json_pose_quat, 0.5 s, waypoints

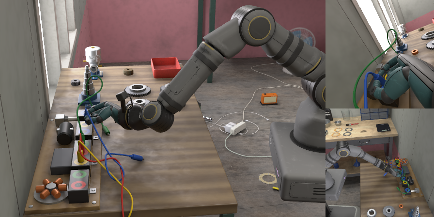R 681 74 91, 94 20 -28, 19 -98 -3, 4, tips 14 26 90, 15 48 92, 6 38 53. Camera 371 1163 645, 9 -90 -43, -100 -9 0
{"arm": {"position": [0.681, 0.074, 0.091], "rotation": [0.072, -0.797, -0.068, -0.595], "gripper": 0.004, "thumb": [0.014, 0.026, 0.090], "index": [0.015, 0.048, 0.092], "middle": [0.006, 0.038, 0.053]}}

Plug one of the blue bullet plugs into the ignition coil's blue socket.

{"arm": {"position": [0.683, 0.074, 0.087], "rotation": [0.072, -0.796, -0.064, -0.597], "gripper": 0.000, "thumb": [0.015, 0.030, 0.088], "index": [0.016, 0.043, 0.089], "middle": [0.006, 0.037, 0.053]}}
